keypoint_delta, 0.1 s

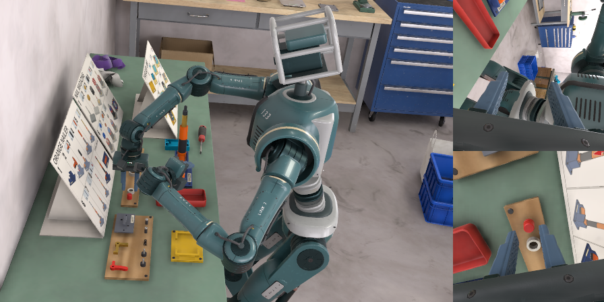R -203 1101 1682, 0 100 0, -100 0 -2, 29. L -23 933 1519, 40 37 84, 41 -89 19, 55. Base. Camera 1961, 5 48 87, 99 -11 0

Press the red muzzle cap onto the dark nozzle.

R499517502 L500500500 B500500500
